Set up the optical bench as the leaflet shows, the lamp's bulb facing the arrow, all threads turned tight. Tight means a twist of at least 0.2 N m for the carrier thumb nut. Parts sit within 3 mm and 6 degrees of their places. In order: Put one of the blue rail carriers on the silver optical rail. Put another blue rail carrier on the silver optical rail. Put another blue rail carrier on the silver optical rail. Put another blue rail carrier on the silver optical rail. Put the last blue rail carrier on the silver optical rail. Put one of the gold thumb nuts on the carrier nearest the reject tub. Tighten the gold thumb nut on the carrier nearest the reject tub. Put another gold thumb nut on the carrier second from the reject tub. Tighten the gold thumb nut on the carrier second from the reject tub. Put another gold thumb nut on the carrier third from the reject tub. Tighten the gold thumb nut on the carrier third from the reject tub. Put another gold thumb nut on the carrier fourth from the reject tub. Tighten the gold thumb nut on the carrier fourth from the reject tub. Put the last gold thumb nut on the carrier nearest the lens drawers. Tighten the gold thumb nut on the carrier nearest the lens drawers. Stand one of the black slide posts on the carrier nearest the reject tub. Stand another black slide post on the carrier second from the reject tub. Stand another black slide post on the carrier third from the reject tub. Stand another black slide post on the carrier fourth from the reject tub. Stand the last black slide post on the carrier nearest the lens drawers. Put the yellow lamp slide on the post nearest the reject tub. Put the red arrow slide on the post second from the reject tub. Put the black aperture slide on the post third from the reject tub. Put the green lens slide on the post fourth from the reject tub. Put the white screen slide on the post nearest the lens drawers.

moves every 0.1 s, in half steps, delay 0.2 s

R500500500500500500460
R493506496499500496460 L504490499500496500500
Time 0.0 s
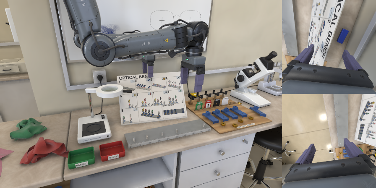C523 R549562417500600500470500595094e465517385 L508576512500600500470500595094e418518498

R481514486497500489460 L511474497499490498500
R463526475495498480500 L519452493497482495500
R448536464493498473460 L525434486496474493500
R436544455490498468472 L520424472493466490500
R427546448489496466500 L508422457490460491500
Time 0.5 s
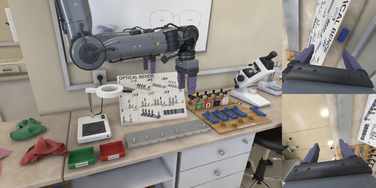C523 R541567412514599496470508595052e454518372 L512566510504600498457503590094e421518497

R421546442490494468500 L486436440488460492500
R419544440494494471500e521430350 L460458427485464494500
R417542435494494477500e527434389 L435480419484472498500
R412540428494494484500e518442420 L418496421485482502500
R414534422495496488500 L409506426486490504500
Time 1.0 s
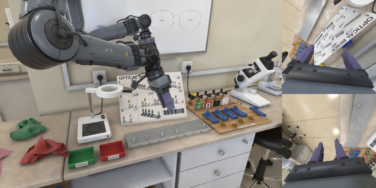C523 R520580396542590489470525592038e453503331 L504551493512599489430517569094e411518492

R414526415495496496500 L403510433486496506500
R414518414498494508500 L402508443488500507500
R419512411501494517500e486414425 L411504454490504507500
R425502412504494524500e507398425 L426502467490506506500
R435494421506494531500e527392433 L450500480493506504500
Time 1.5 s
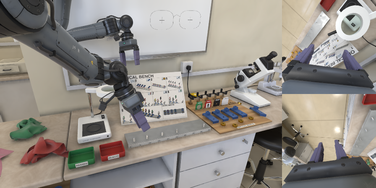C523 R495586373541591489465527590038e449485312 L478552477507597478426520565094e386513485

R441488427509494536500 L466500486496504505500
R448482433509496536500 L483498493
R451478438508496538500
R462480450507498533500
R475484464504500524500
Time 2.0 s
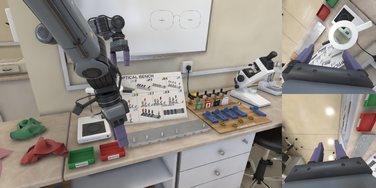C523 R479582354512599498455507589038e461458299 L470552473504597474428521566094e379510482

R486492482502500515500
hold
hold
hold
hold
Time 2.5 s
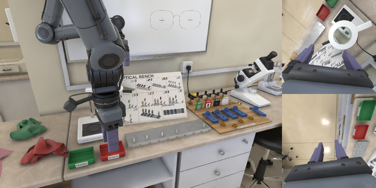C523 R475580349500600500454500589038e467451298 L470552473504597474428521566094e379510482

hold
R500500500 B500500501
B502498505
B504495512
B506493520
L500500500 B508490528
B510488535
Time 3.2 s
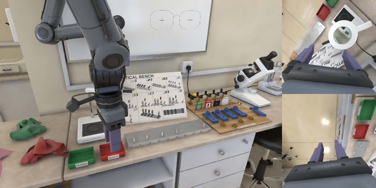C523 R479580349500600500452500588038e474452299 L470552474505597474426521564094e379510479

B512486541
B514484547
B516481553
B518479559
B520478564
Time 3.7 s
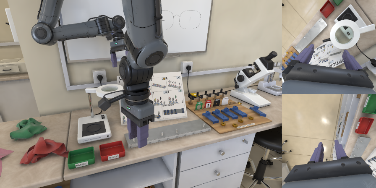C523 R500580354500600500439500579038e505452304 L472552476509597475417521552094e382510466

B522477568
B522476571
B523475575
B524474578
B525473580
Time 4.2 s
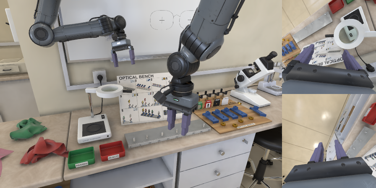C523 R534580370500600500421500561038e553452324 L476552480515596478407521529094e391510447

B526472581
B526472582
B526472583
B525473582
B525473580
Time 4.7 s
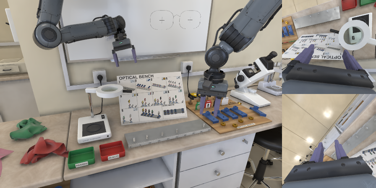C523 R567580399500600500406500533038e600452361 L478552486521596484402521499094e408510428

B524474578
B524475575
B523475572
B521476568
B519478564
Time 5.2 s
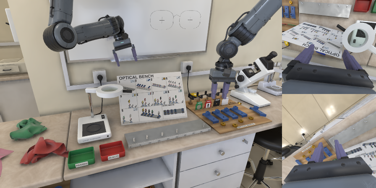C523 R589580436500600500400500504038e632452409 L478552492525596491407521469094e428510416

B518480559
B516482553
B514484547
B513486541
B511488535
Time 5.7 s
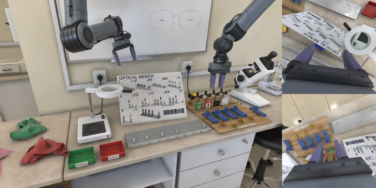C523 R598580468500600500402500481038e645452449 L477552497526596497417521449094e445510411

B508490528
B506492521
B504495513
B501498506
hold
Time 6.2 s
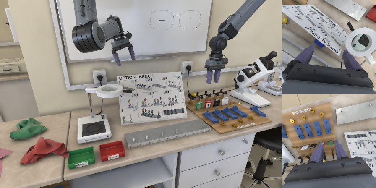C523 R600580483500600500405500470038e648452468 L477552499526596500423521440094e453510411

hold
hold
L483502495499498504500
L461504489498496508500
L438506485497496512500
